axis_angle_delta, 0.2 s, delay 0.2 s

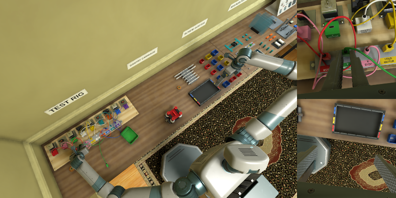R 438 -459 403, 0 0 -100, 0 -100 0, 128. L 726 699 63, 58 1 -82, 1 -100 0, 16. Base. Camera 294 326 1353, 32 -23 -92, -58 -81 0

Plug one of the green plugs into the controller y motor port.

right position: 0.0 -0.1 0.0
left position: -0.4 -0.1 -1.8; rotation: -0.22 0.95 -0.21 0.3; gripper: 0.0
base: 0.0 0.0 0.0
